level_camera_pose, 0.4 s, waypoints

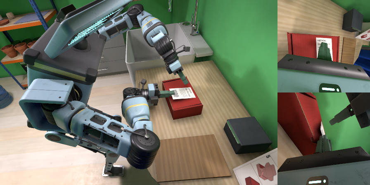R 88 570 554, 99 14 10, 14 -99 1, 0. L 161 533 592, 47 81 -37, -8 -37 -92, 0. Base. Camera 1460, -10 69 71, 99 14 0
R522642388599514510514401501000 L540633398547581463492463408000 B500500500

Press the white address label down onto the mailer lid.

R522644388598514510514401501000 L542640392547580463492463408000
